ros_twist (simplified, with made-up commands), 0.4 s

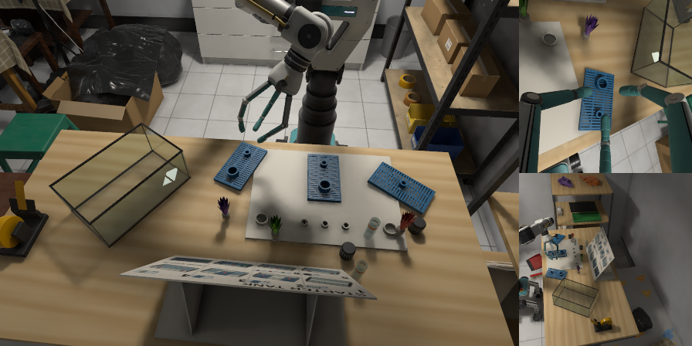R 476 -199 166, 30 -46 -83, -67 -72 15, 48, tips 0 -30 200, 27 15 200, -27 15 200. Base. Camera 1099 -83 795, -61 -10 -79, -14 99 -2

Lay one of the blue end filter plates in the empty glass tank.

twist: {linear: {x: 0.044, y: -0.064, z: -0.109}, angular: {x: 0.32, y: 0.29, z: -0.15}}
gripper: {position: 0.048}
thumb: {thumb_x: 0.000, thumb_y: 0.000, thumb_z: 0.000}
index: {index_x: 0.000, index_y: 0.000, index_z: 0.000}
middle: {middle_x: 0.000, middle_y: 0.000, middle_z: 0.000}
cmd_vel: {linear: {x: 0.000, y: 0.000}, angular: {z: 0.000}}
